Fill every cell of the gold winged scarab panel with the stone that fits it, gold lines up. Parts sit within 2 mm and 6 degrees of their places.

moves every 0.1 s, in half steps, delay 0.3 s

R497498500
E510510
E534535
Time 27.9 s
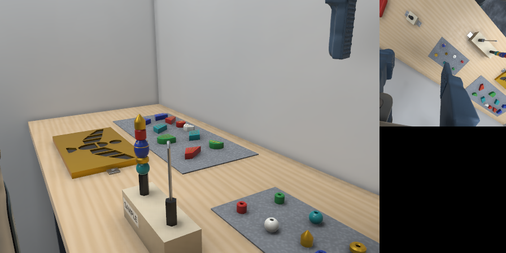C517 R541506332500600500422500563090e486370301

E566569
E594598
E605610
E596600
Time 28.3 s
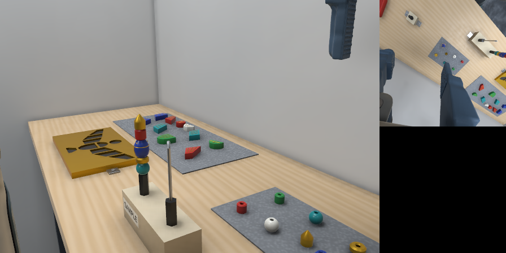C517 R541506332500600500422500563090e486370301

E567570
hold
hold
hold
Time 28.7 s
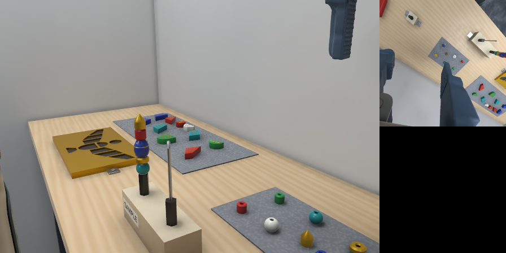C517 R541506332500600500422500563090e486370301

hold
hold
hold
hold
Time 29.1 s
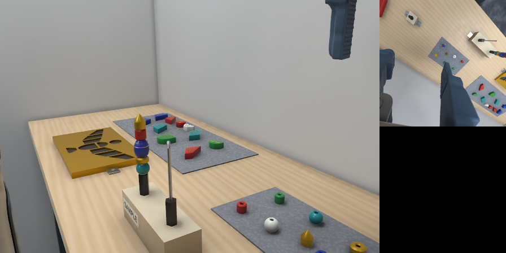C517 R541506332500600500422500563090e486370301

B500503500
B501510499
B502519498
B504529497
B505537496
B506545495
B506552495
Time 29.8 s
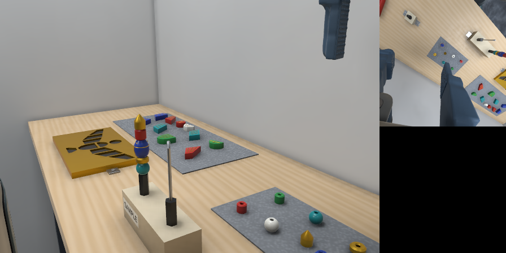C517 R539506333500600500422500563090e483370304

B507559495
B507565494
B508569493
B509572493
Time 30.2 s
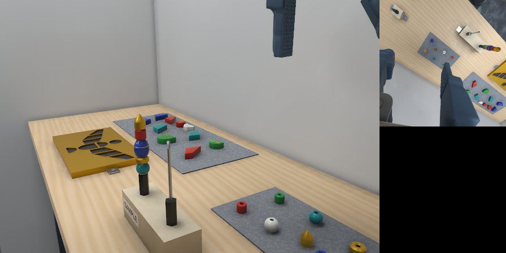C517 R528506345500600500423500564090e472370315

B509574493
B509576493
B509576492
B509575492
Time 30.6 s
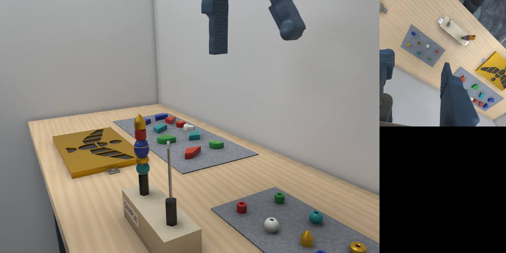C517 R510506363500600500424500565090e454370334

B509573493
B509569494
B508565494
B507559494
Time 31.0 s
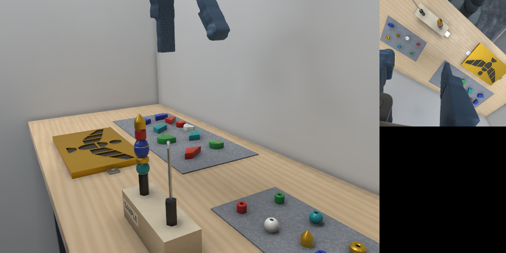C517 R488506386500600500426500567090e429370361

B506553494
B506546495
B504538496
B503529498
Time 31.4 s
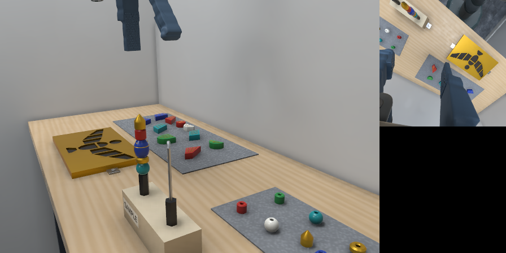C517 R474506402500600500427500568090e417370375

B502520498
B502511499
hold
hold
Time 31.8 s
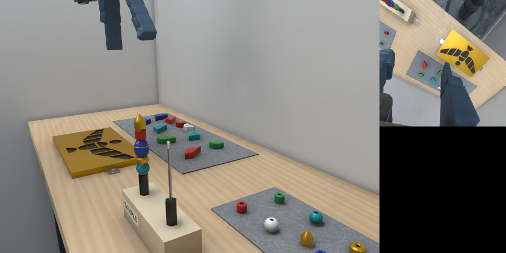C517 R463506414501600500427501569090e406370388

hold
hold
hold
hold
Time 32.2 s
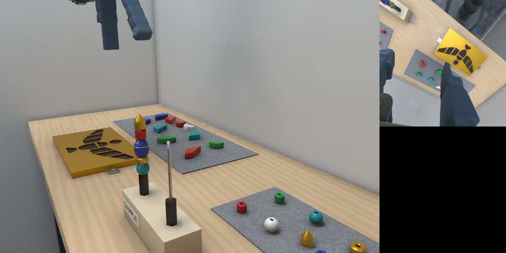C517 R463506415500600500428500569090e405370389

R497504500e503508503
R497516500e503520503
R497532500e501536501
R497542500e503546503
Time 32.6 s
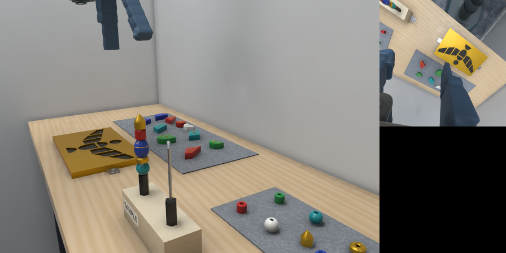C517 R463506415500600500428500569090e405370389

R497552500e507552504
R497552500e507550504
R496550499e507550504
R496540499e501546501
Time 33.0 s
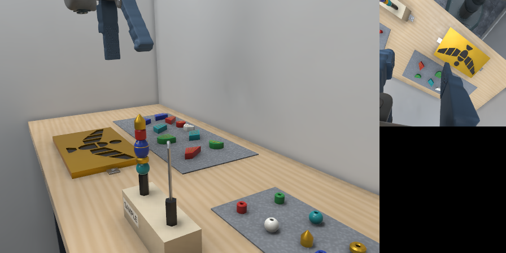C517 R463512415500600500428500569090e406376389

R496542499e501546501
R497542500e503548503
R497544500e503548503
R499540501e501546501
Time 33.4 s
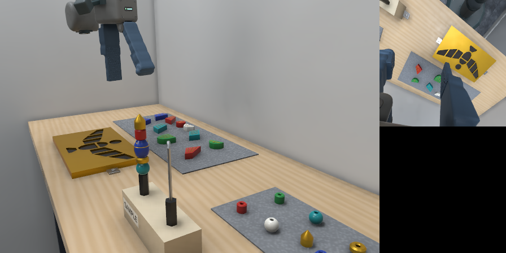C517 R463522415500600500428500569090e406385389

R497542500e501546501
R497540500e501546501
R497542500e501546501
R497540500e501546501
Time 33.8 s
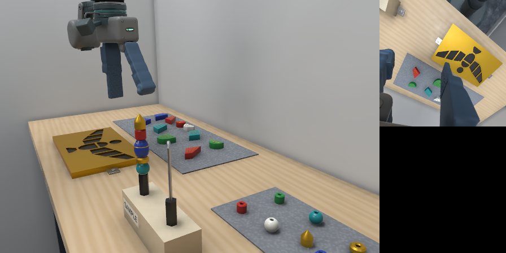C517 R463532415500600500428500569090e406397389

R497534500e497544500
R497522500e494534497
hold
hold
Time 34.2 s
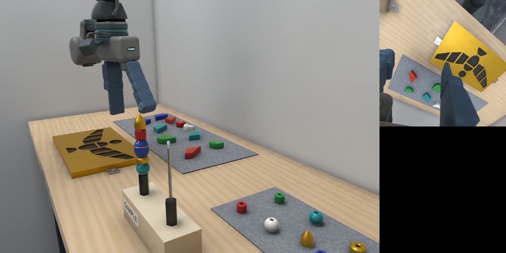C517 R463540415500600500428500569090e406403389

hold
hold
hold
R499498499500500500460
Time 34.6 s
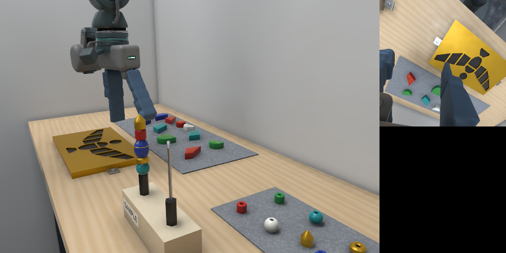C517 R463543415500600500428500569090e405407389

R508498503500500500460
R520498509500500500460
R542500521501498501471
R564500530503496503500
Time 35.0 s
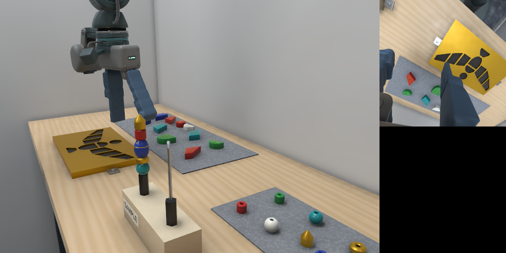C517 R463543415500600500428500569085e406408389

R590498539503496503500
R605498544504496502500
R613498548504496502500
R611502548504496502500
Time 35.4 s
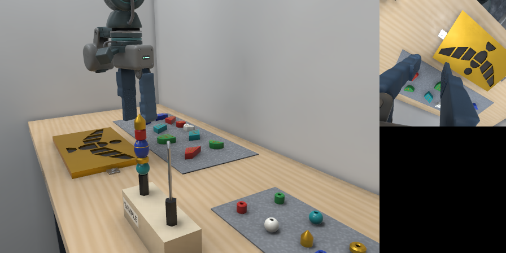C517 R473543419499600501426498568047e414414392

R607510547504496502500
R598520544504496502500
R578536535
R556550526502498499500
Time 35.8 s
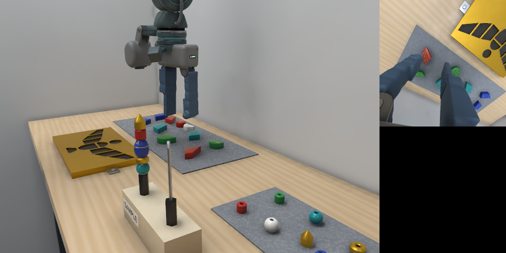C517 R493543428496600503425495566047e424423396

R531558515
R514556507
R501544502502500499500
R497530500
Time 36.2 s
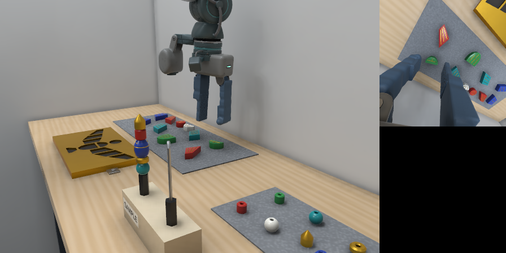C517 R511552435494600504424493564047e438443401

R497514500
hold
hold
hold
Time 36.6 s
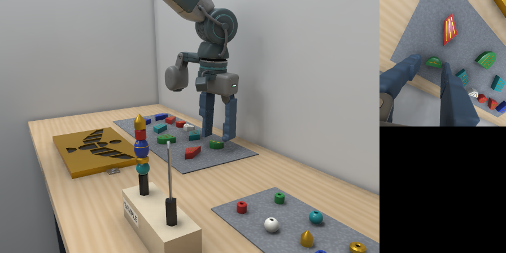C517 R512561436494600505423493564047e440447402

hold
hold
R494494500
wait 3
R496502498
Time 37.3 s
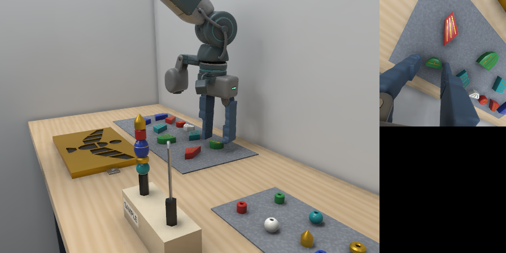C517 R512561436495600505423493564047e440446402

R496506498
R496510498
R496512498
R497510500
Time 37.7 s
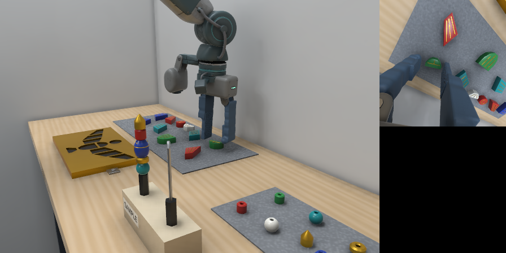C517 R512561436495600505423493564047e440446402

R497506500
hold
hold
hold
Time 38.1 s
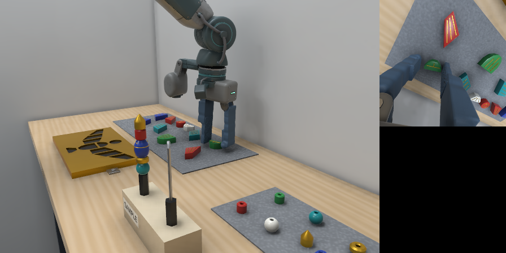C517 R512564436495600505423493564047e441448402

R497498500500500500485
hold
hold
R497496500
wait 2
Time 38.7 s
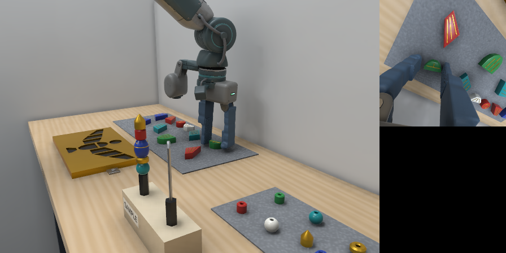C517 R512564436495600505423493564037e441448402

R497496500500500500493
R497496500500500500504
hold
hold
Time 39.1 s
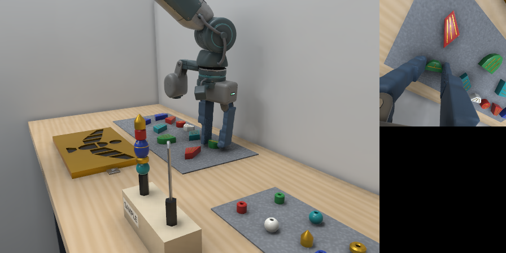C517 R512564436495600505423493564036e441448402

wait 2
R497490500
R496482501499498498500
R489472499499490498500
R479468500500476500500
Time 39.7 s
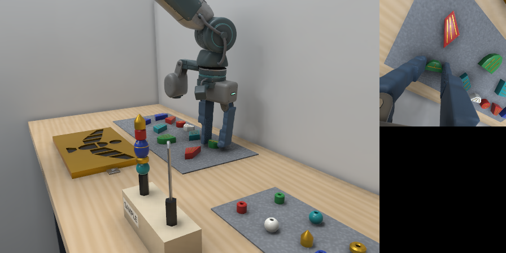C517 R512564436494600505423493564036e441448402

R462464497501454502500
R446468497501432502500
R429478493500414500500
R417488494498402501500
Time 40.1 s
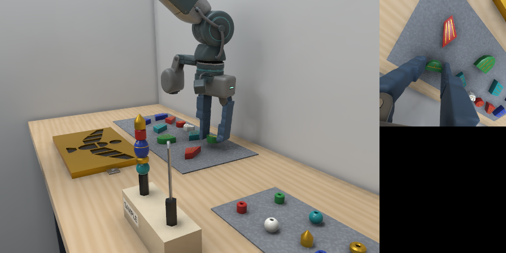C517 R510560436495600504419493558036e439444402

R410494494499396502500
R409496494498394502500
R410496493498394502500
R410496493497394501500
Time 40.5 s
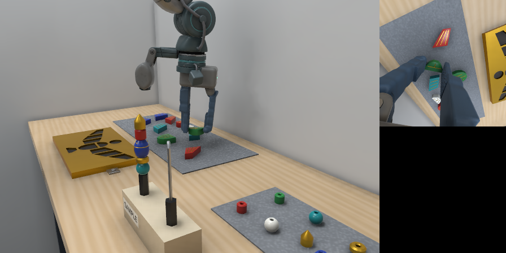C517 R495556435493600500400493497036e430432403

R410496495499396502500
R413496494499396502500
R413496494500394500500
R413496493500394500500
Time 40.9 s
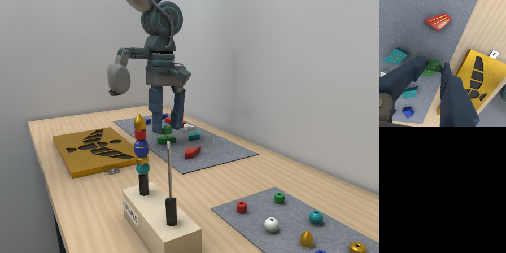C517 R478556433495600494429492430036e420424404

R415496494500398500500
R422498496498404500500
R438502499498420500500
R454506497500438500500
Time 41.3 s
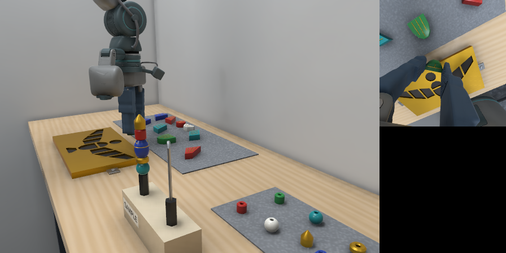C517 R460555432501600492494492401036e410416404

R473512497502464501500
R486518498502484501500
R494520499500496500500
R498516499
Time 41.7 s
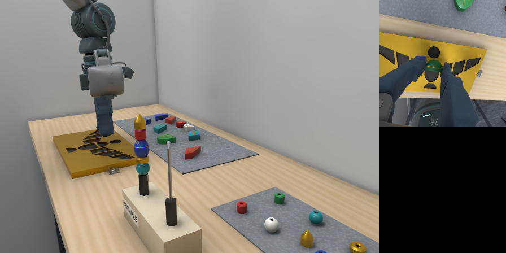C517 R450556432505600492541490409036e405413405

R498506499500500500500
hold
hold
hold
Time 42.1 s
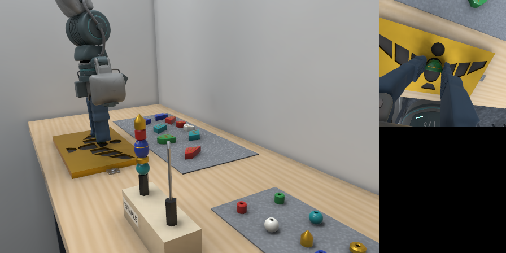C517 R448561432506600493548491413036e407415407

hold
hold
hold
R501498498
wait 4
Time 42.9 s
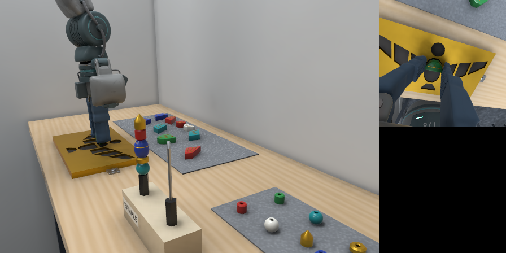C517 R448560432506600493548491413036e407415406

R496500500
R495502502501498498500
R495504502
R497506501
R498508499
R499506497
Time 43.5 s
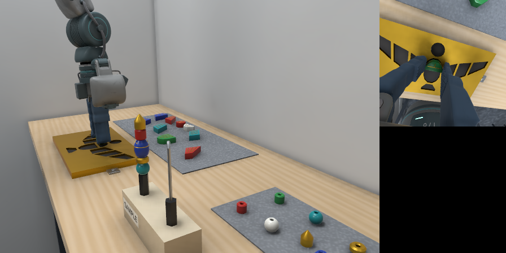C517 R448561432506600493548491413036e407415407

R496504498
R496504498
hold
hold
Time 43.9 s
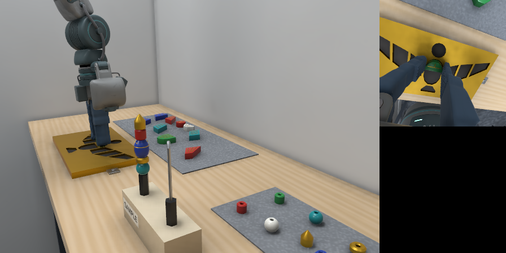C517 R448563432506600494548491413036e407416408

hold
R496498498500500500510
R496498498500500500506
hold
hold
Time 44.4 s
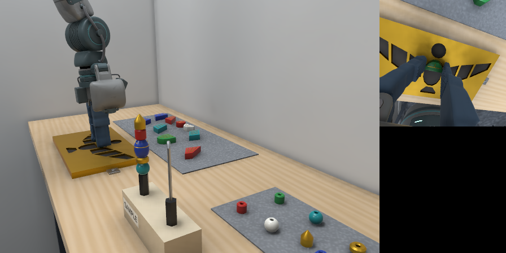C517 R448563432506600493548491413036e408416408

hold
hold
hold
hold
R501492498
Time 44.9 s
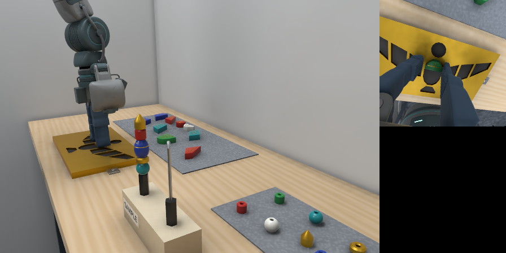C517 R448563432506600493548491413042e408416408

R501484498
R499474497
R498470499500502500500
R506470506500510500500
R514474517498524499500
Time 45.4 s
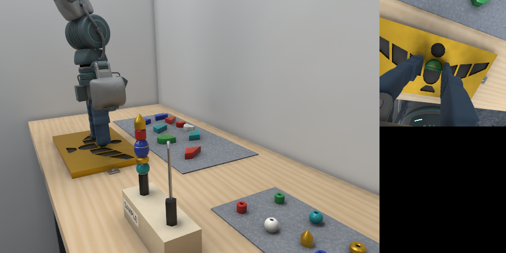C517 R448561432506600493548491413042e407415407

R529484535497546501500
R545494551499568502500
R560500570499590502500
R571500580498602500500
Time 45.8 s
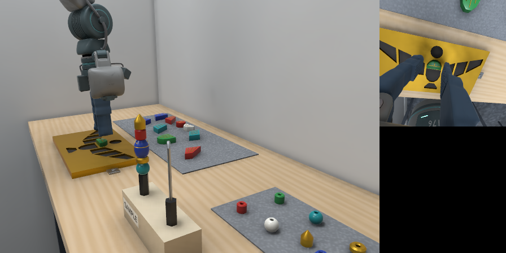C517 R451556435505600492533490406042e405414407

R575498589498606500500
R576498590500608500500
R576498590502608499500
R577498590502608499500
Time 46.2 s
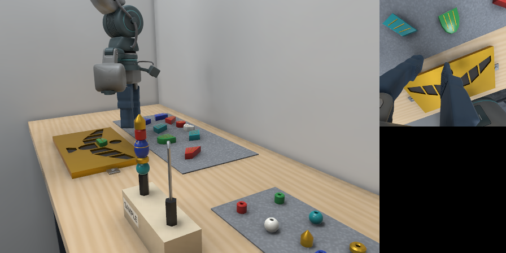C517 R463556449499599489477489403042e412421412

R575498586502604499500
R569500580503600500500
R556502566503584499500
R541506547503562499500
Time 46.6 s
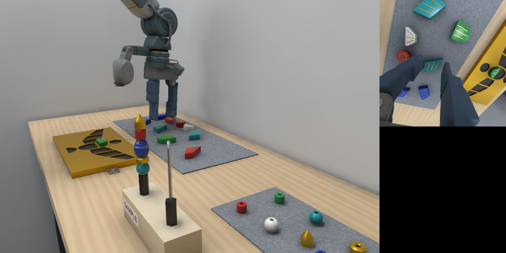C517 R478556467492599493417489445042e422436420

R522512526502536498500
R509518513502518498500
R502518504
R500514500
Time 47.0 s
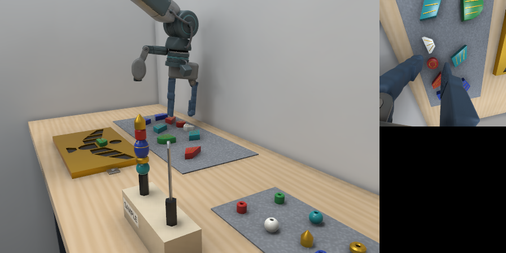C517 R489557479489599498401489495042e429451425

R498506500
hold
R496498498500500500500
R498496498
